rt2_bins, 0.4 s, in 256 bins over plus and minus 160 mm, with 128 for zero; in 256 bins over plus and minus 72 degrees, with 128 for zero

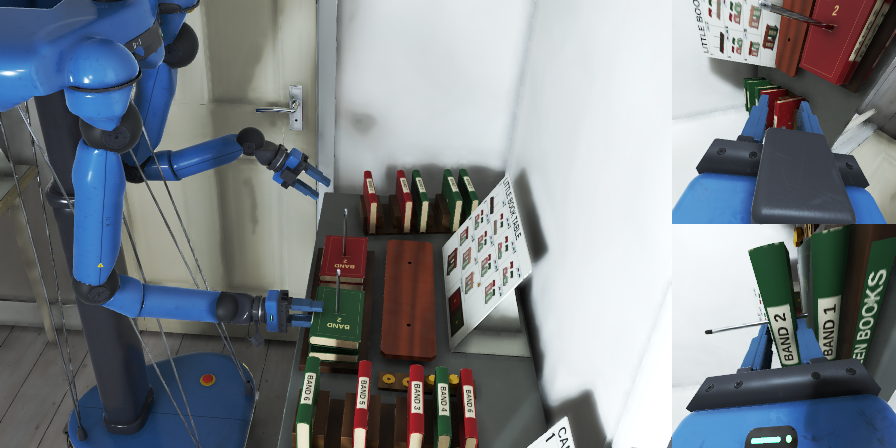R 464 -125 86, 100 1 0, 0 0 -100, 36. L 431 228 217, 81 0 -58, -58 0 -81, 43. Base. Camera 598 -1377 1209, -6 82 -57, 100 9 2

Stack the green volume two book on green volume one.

0 117 128 125 128 128 128 158 128 128 128 128 128 128 139 128 128 128
